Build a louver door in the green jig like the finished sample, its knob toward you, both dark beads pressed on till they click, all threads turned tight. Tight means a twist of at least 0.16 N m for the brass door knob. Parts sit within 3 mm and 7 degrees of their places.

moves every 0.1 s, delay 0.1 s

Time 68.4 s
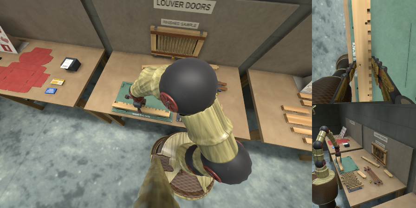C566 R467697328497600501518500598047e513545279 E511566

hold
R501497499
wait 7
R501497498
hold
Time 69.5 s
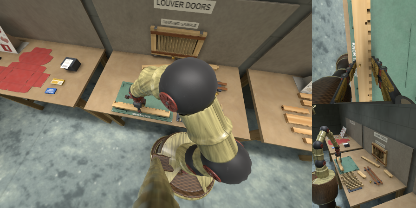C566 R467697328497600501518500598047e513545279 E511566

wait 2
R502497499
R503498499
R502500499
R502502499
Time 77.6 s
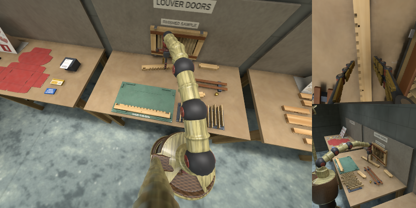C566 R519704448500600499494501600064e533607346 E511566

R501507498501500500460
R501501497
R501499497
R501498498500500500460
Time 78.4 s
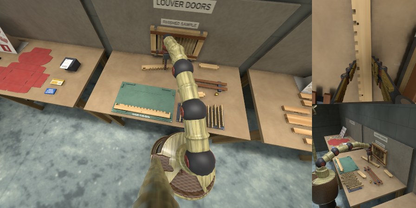C566 R519707448501600500494500600047e533609347 E511566

R501499497500500500490
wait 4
R501495497
R501490497
R501477498
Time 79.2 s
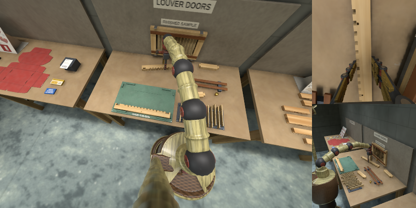C566 R519707448501600499494501600047e533609347 E511566

R499464496
R493458486500501501500
R486465473500502501500
R479478462500504500500
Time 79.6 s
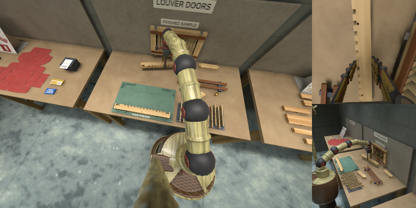C566 R517694444500600500495500600047e532599343 E511566

R474490455500504500500
R471497453499504501500
R472497454499504501500
R473497453499505501500
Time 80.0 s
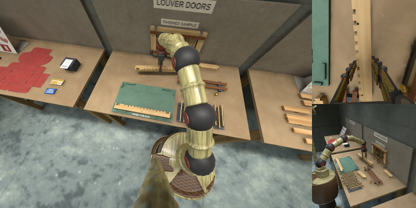C566 R505691426499600500502500600047e528580332 E511566

R473496453499505501500
R473496452499504501500
R472496453500504501500
R472496453500504500500
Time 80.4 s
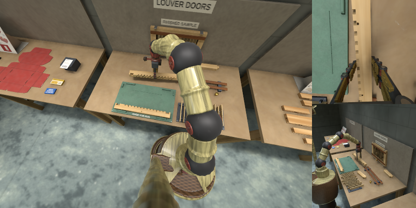C566 R493691405498600501509500600047e523567320 E511566

R473496453499504500500
R474498454499504501500
R476500458499504501500
R482506470499503501500
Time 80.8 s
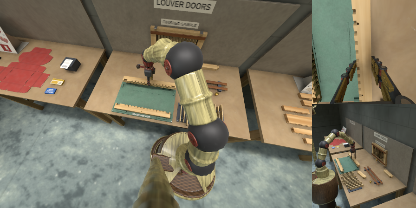C566 R481691386498600501516499599047e518559309 E511566

R490513482
R497513492
R500506497
R501500498
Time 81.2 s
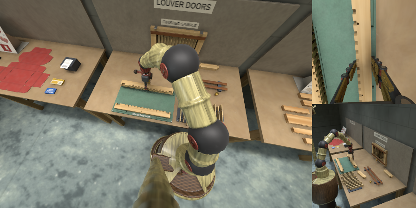C566 R477697380497600500518500598047e515559307 E511566

hold
hold
hold
hold
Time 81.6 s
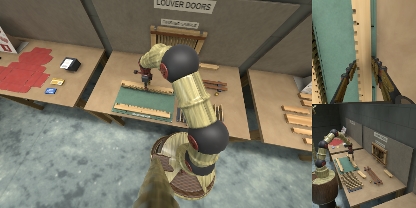C566 R477697379497600500518500598047e515559307 E511566

hold
R501497500
R501497500
R501497500
hold
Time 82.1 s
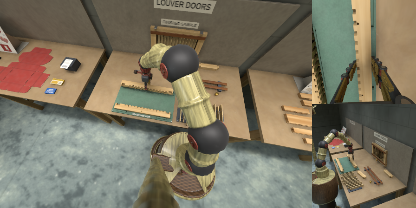C566 R477697380497600500518500598047e515559307 E511566

hold
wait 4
R501500499501501500500
R501503499
R501504498
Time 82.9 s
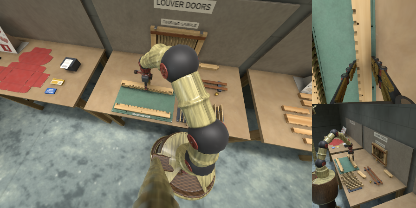C566 R477698380497600501518500598047e515560307 E511566

R502504498
R503502498
R504500498
R503498499500500499500
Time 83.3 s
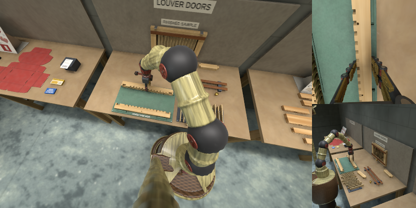C566 R478701379497600501519500598047e515561308 E511566

R502500499500500498500
R501501500500500498500
R501500500500500498500
R501499500
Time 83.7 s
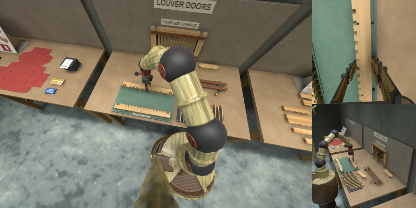C566 R478702380500600500519500598047e514562309 E511566

R500499500500500499500
R500501500
R500502499
R501501499
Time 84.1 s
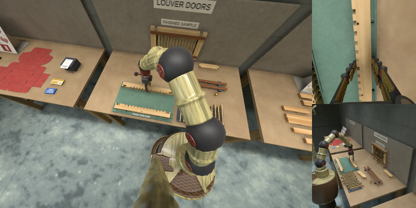C566 R478703380501600500518500598047e513563310 E511566

hold
hold
R501498499500500500517
hold
hold
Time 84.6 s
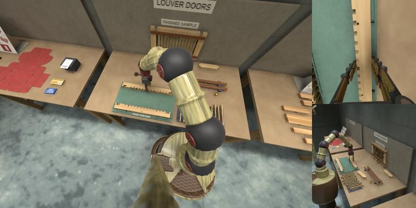C566 R478704380501600500518500598047e513563310 E511566

hold
hold
hold
hold
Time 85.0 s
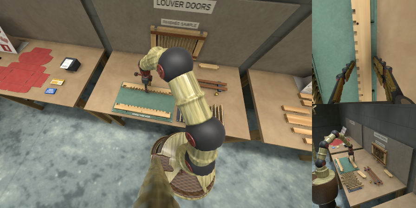C566 R478704380501600500518500598064e513563310 E511566

hold
R501495499
R501489499
R502478499
R505469500
R519469506501500500500
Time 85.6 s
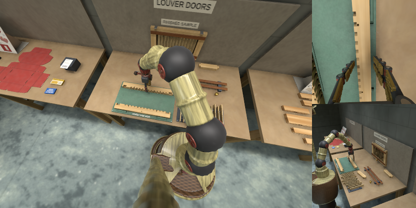C566 R478699380501600500518500598064e514561308 E511566

R534475512
R545486517501500500500
R550494520
R551498520502500499500
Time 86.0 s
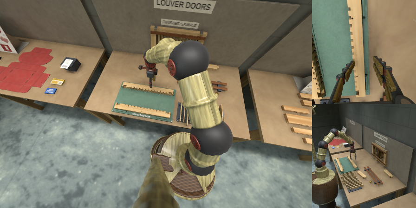C566 R491689386501600502518498598064e522556307 E511566

R551497520
R551497519502500499500
R551497519502500499500
R551497520502500499500
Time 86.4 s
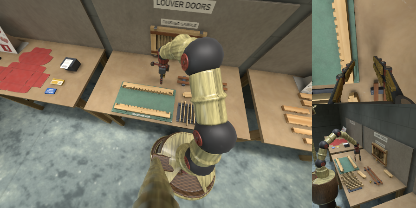C566 R512689395501600503518497598064e531556310 E511566

R551497520502500499500
R551497520502500499500
R551497519502500499500
R551497519503500499500
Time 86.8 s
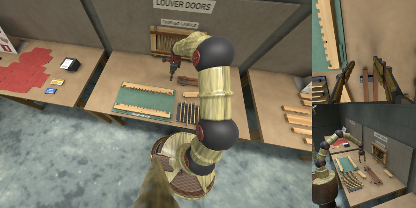C566 R534689404501600505518494598064e541558314 E511566

R551496519
R551497520502500499500
R551497520502500499500
R551498519502500499500
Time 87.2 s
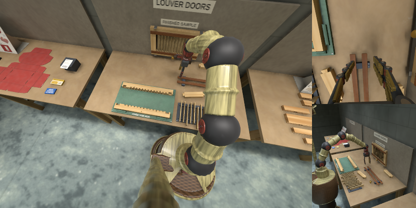C566 R556688413502600508518492598064e551562319 E511566

R551496519503500499500
R551497519
R551497519502500499500
R551497520502500499500
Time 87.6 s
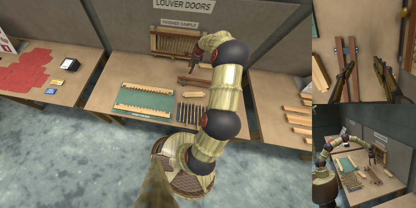C566 R578687422502599510518489598064e561568323 E511566

R551497520503500499500
R551497519
R551497519502500499500
R551497519503500499500
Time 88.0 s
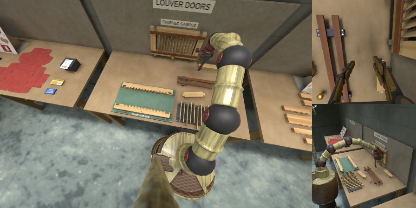C566 R600687432502599513518487598064e572577329 E511566

R550498519
R548498518502500499500
R544501517502500499500
R532508513502500499500
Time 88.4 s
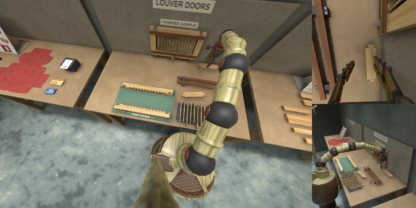C566 R621687441503599515518485597064e583591334 E511566

R518516509502500499500
R507513505
R501506501
R498500499
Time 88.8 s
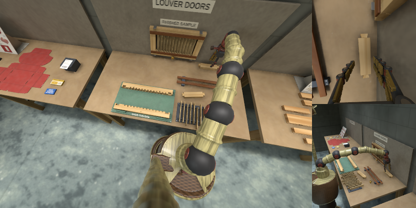C566 R631692445503599516518484597064e588605338 E511566

hold
hold
hold
R498503499
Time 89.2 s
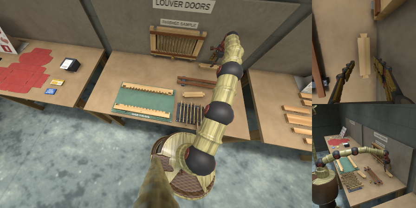C566 R631693446504599517517483597064e588605338 E511566

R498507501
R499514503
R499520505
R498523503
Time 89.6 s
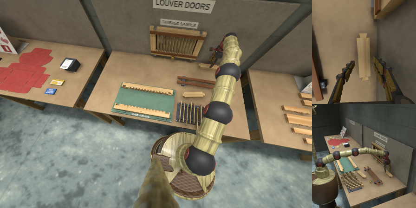C566 R632696447504599517517483597064e589610340 E511566

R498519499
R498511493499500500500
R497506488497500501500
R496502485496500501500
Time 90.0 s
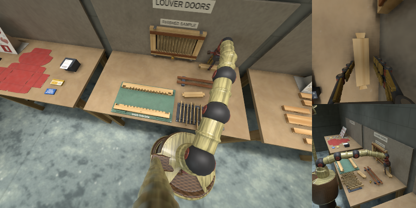C566 R631706448503599515517484597065e589617341 E511566

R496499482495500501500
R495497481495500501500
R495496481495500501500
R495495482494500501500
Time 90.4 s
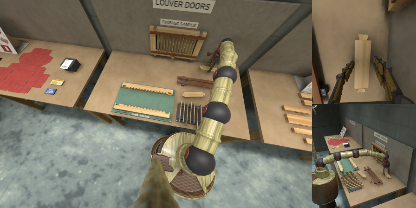C566 R630707441502600508518492598065e589614340 E511566

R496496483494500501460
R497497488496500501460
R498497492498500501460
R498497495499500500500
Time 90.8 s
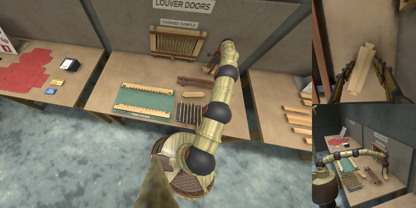C566 R629706436500600501518499598065e589612340 E511566

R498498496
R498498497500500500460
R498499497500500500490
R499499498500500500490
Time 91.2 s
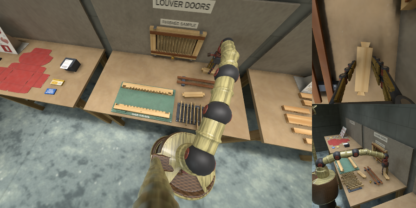C566 R629706435500600500518500598051e589612340 E511566

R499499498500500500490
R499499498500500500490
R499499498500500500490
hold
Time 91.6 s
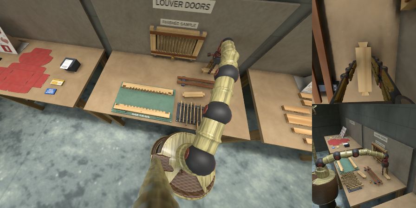C566 R629706435500600500518500598049e589612340 E511566

hold
R499495497
R498490497
R498477498
R495467496500499500500
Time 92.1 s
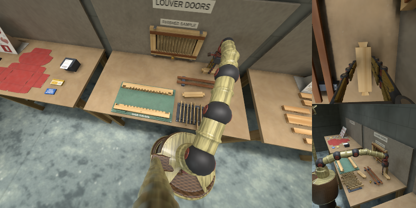C566 R629704434500600500518500598049e589611339 E511566

R483464492500496499500
R468470487500493499500
R456481483500491500500
R451491481500490500500
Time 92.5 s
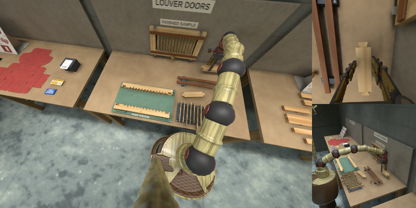C566 R622692432500600500512500599049e584596336 E511566

R449497480499490500500
R449497481499489500500
R449497481499489501500
R449497480500490501500
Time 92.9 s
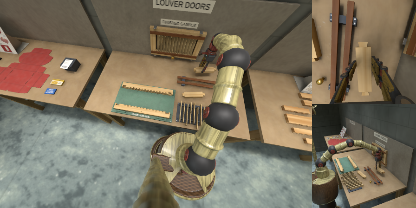C566 R601690424501600500496500600049e573579330 E511566

R449497480500489501500
R449496480499489500500
R450496480499489500500
R450497480500489501500
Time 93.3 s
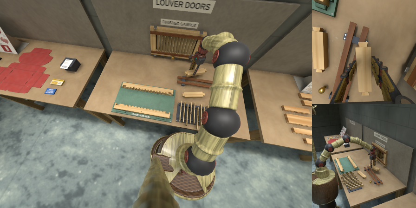C566 R579690416501600500480500598049e562569324 E511566

R450497480500490501500
R450497480499490501500
R450497480499489500500
R450497480500489500500
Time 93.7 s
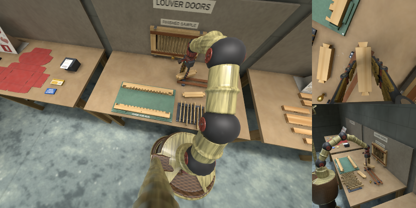C566 R556689407500600500465500593049e551562319 E511566

R450497480500489501500
R451497480499489501500
R451497480499490501500
R450497480500490501500
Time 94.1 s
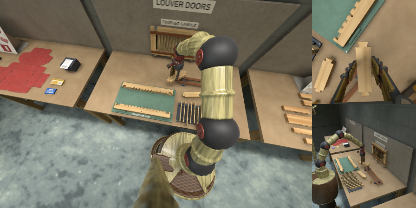C566 R535689399501600500449501586049e541558314 E511566

R450497480500489501500
R450497480500489500500
R450497480500489500500
R450497480500489501500
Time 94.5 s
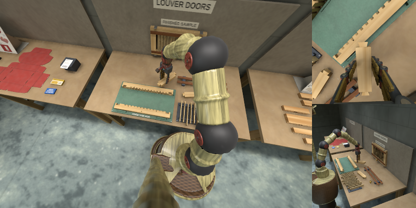C566 R513689391501600500436501577049e531555309 E511566

R450497480500489501500
R451497480499490501500
R451496480499490501500
R450496481500489501500
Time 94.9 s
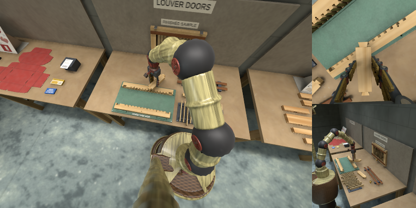C566 R491689383501600500424501565049e522555305 E511566

R450497481500489501500
R450497480500489501500
R450497480500489501500
R450497480500490501500
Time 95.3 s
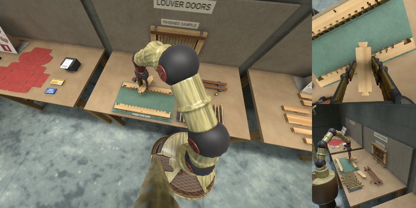C566 R469688374501600499414501552049e512556302 E511566

R450497480500490501500
R450497480500489501500
R451497480500489501500
R451496480500489501500
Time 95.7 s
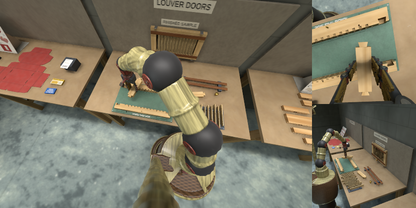C566 R447688366501600499407501537049e501558299 E511566

R452497481500490500500
R455499482500491500500
R467506486500493501500
R481512491500495501500
